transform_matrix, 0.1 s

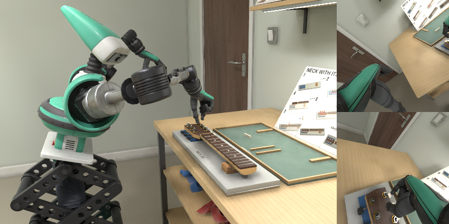R 515 -112 87, 0 -1 -100, 80 61 0, 13, tips 15 27 124, 16 66 125, 6 44 74, -10 40 66, -21 39 60. L 403 230 224, 0 0 -100, -100 0 0, 96, tips 15 12 123, 21 -106 124, 4 -106 125, -13 -107 122, -28 -104 102. Base. Camera 87 -1277 432, 24 94 -25, 97 -26 -5
right matrix: -0.605 0.796 0.005 0.515 0.796 0.605 -0.013 -0.112 -0.014 -0.004 -1.000 0.087; gripper: 0.013; thumb: 0.015 0.027 0.124; index: 0.016 0.066 0.125; middle: 0.006 0.044 0.074; ring: -0.010 0.040 0.066; little: -0.021 0.039 0.060
left matrix: 0.002 -1.000 0.001 0.403 -1.000 -0.002 0.002 0.230 -0.002 -0.001 -1.000 0.224; gripper: 0.096; thumb: 0.015 0.012 0.123; index: 0.021 -0.106 0.124; middle: 0.004 -0.106 0.125; ring: -0.013 -0.107 0.122; little: -0.028 -0.104 0.102
base: 0.000 0.000 0.000

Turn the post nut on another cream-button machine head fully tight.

right matrix: -0.877 0.481 0.001 0.516 0.481 0.877 -0.002 -0.115 -0.002 -0.001 -1.000 0.087; index: 0.015 0.066 0.125; middle: 0.006 0.044 0.075
left matrix: 0.002 -1.000 0.000 0.403 -1.000 -0.002 0.003 0.230 -0.003 0.000 -1.000 0.224
